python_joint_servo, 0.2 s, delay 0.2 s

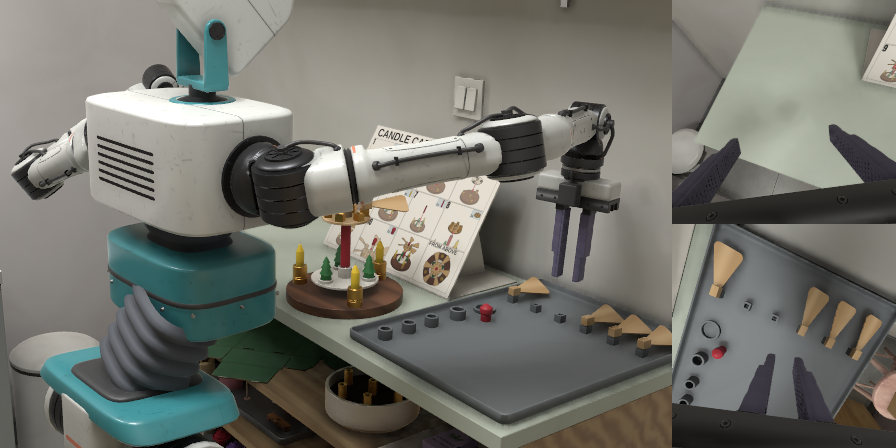R joints 103 37 -106 57 104 -91 8, 581 -339 120, -5 0 -100, 17 -99 -1, 26. L joints -18 64 47 133 -114 103 -142, 371 474 159, 47 17 -87, 34 -94 0, 128. Torso joints 304. Base. Camera -683 -1168 618, 64 72 -28, 75 -66 2
right.servo_j([1.796, 0.651, -1.855, 0.996, 1.817, -1.596, 0.143])
right.gripper.move(0.026)
left.servo_j([-0.321, 1.116, 0.824, 2.320, -1.990, 1.803, -2.477])
left.gripper.move(0.128)
torso.move(0.304)
base.move(0.000, 0.000, 0.000)

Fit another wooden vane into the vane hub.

right.servo_j([1.670, 0.567, -1.835, 0.586, 1.793, -1.562, 0.075])
